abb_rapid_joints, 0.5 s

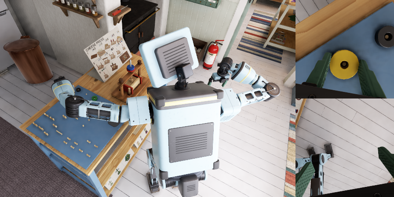R joints 134 90 -83 137 -77 102 -132, 326 -380 939, 1 -1 -100, 1 -100 1, 110. L joints -24 103 37 65 111 -58 -16, 506 693 826, 31 1 -95, 6 -100 1, 46. Torso joints 333. Base. Camera -501 345 1892, 63 -16 -76, -20 -98 4
T_ROB_R: MoveAbsJ [133.7,89.8,-83.4,137.3,-77.0,102.1,-131.7], vmax, fine, tool0;
T_ROB_R: g_MoveTo 110.0;
T_ROB_L: MoveAbsJ [-24.4,102.9,36.8,65.0,110.9,-57.7,-16.2], vmax, fine, tool0;
T_ROB_L: g_MoveTo 46.1;
Set_torso [333.2];
Set_base [0.0,0.0,0.0];

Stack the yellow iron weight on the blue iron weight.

T_ROB_R: MoveAbsJ [133.7,89.9,-83.4,137.3,-77.0,102.1,-131.7], vmax, fine, tool0;
T_ROB_L: MoveAbsJ [-17.9,101.9,37.0,66.7,107.0,-63.3,-13.9], vmax, fine, tool0;
T_ROB_L: g_MoveTo 36.9;
